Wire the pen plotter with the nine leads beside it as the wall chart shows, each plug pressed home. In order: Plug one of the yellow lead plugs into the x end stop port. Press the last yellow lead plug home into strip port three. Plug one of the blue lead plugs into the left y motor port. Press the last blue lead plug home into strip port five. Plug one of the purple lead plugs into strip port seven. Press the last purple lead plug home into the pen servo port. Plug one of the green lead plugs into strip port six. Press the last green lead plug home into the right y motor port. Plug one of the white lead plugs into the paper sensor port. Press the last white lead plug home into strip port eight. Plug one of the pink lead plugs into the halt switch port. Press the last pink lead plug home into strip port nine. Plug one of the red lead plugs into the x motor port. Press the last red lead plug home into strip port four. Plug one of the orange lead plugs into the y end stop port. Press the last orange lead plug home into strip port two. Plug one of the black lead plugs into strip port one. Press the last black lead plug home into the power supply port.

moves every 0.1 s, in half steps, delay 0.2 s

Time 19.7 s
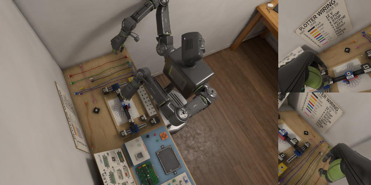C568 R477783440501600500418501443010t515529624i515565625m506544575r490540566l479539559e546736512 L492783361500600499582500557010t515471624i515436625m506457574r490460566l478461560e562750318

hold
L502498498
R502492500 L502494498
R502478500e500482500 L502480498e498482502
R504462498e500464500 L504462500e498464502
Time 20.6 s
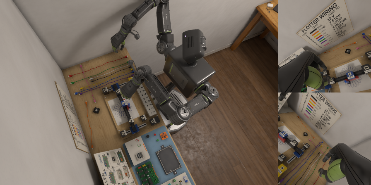C568 R478776440501600500418501443010t515529624i515565625m506544575r490540566l479539560e547729511 L493776361500600499582500557010t515471624i515436625m506457574r490460566l478461560e562743318

R502460500e498462502 L504460500e498460500
R504466500e500460502 L504466500e498462498
R504480500e500470502 L504480500e498474498
hold
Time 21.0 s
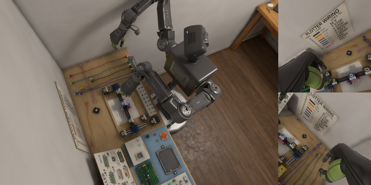C568 R478766440501600500418501443010t515529624i515565625m506544575r490540566l479539560e547720511 L493767361500600499582500557010t515471624i515436625m506457574r490460566l478461560e563734318

hold
R504496500
hold
hold
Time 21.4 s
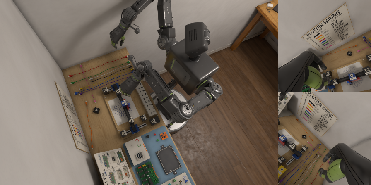C568 R478764439501600500418501443010t515529624i515565625m506544575r490540566l479539560e547717512 L493765361500600499582500557010t515471624i515436625m506457574r490460566l478461560e562731317

B501506496
B502518487
B505534475
B507547466
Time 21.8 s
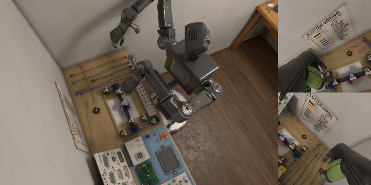C568 R478764440501600499418501443010t515529624i515565625m506544575r490540566l479539560e547717511 L493764361500600499582500557010t515471624i515436625m506457574r490460566l478461560e562731317

B509554461
B509554460
B508549464
B506537472
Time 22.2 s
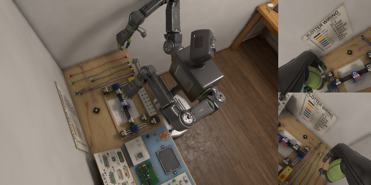C568 R490764433501600500413501451010t515529624i515565625m506544575r490540566l479539560e565716498 L497764354500600499587500549010t515471624i515436625m506457574r490460566l478461560e562731303

B503522483
L495498514
hold
hold
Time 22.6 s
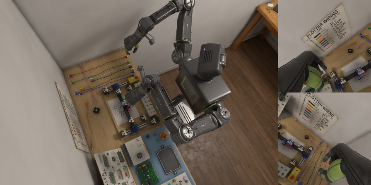C568 R499763426501600500409501459010t515529624i515565625m506544575r490540566l479539560e579717486 L500764346500600500591500542010t515471624i515436625m506457574r490460566l478461560e560731293

hold
hold
hold
hold
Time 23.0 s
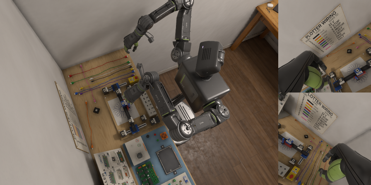C568 R498764429501600499409501459010t515529624i515565625m506544575r490540566l479539560e579717487 L499764350500600499591500542010t515471624i515436625m506457574r490460566l478461560e560731293

hold
hold
hold
hold
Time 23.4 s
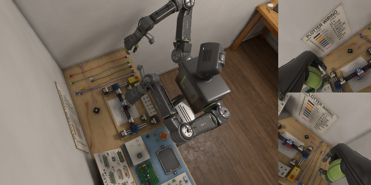C568 R499764427501600500409501459010t515529624i515565625m506544575r490540566l479539560e579717486 L499764347500600500591500542010t515471624i515436625m506457574r490460566l478461560e560731292

L504500493502502499500
L506504490503508497500
L506508490503514495500
L507512490504520493500e498528478
